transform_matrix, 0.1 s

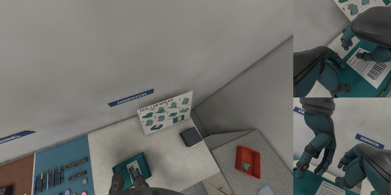R 52 91 124, 57 49 -66, 62 27 74, 23, tips 16 28 124, 24 66 125, 6 66 126, -10 40 66. L 17 152 99, 0 -3 -100, -100 -8 0, 46, tips 15 -17 124, 24 -76 125, 6 -79 126, -10 -40 66. Base. Head 0 66. Camera 219 0 902, 41 0 -91, 0 -100 0
right matrix: -0.542 0.616 0.571 0.052 0.828 0.274 0.490 0.091 0.145 0.738 -0.658 0.124; gripper: 0.023; thumb: 0.016 0.028 0.124; index: 0.024 0.066 0.125; middle: 0.006 0.066 0.126; ring: -0.010 0.040 0.066
left matrix: 0.083 -0.997 0.001 0.017 -0.996 -0.083 -0.028 0.152 0.028 0.001 -1.000 0.099; gripper: 0.046; thumb: 0.015 -0.017 0.124; index: 0.024 -0.076 0.125; middle: 0.006 -0.079 0.126; ring: -0.010 -0.040 0.066
base: 0.000 0.000 0.000
head: 0.000 1.151

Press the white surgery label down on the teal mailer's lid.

right matrix: -0.543 0.615 0.572 0.082 0.827 0.273 0.491 0.104 0.146 0.740 -0.657 0.114; thumb: 0.015 0.028 0.124
left matrix: 0.101 -0.995 0.002 0.003 -0.995 -0.101 -0.002 0.162 0.002 -0.002 -1.000 0.089; gripper: 0.045; thumb: 0.015 -0.016 0.124; middle: 0.006 -0.077 0.125
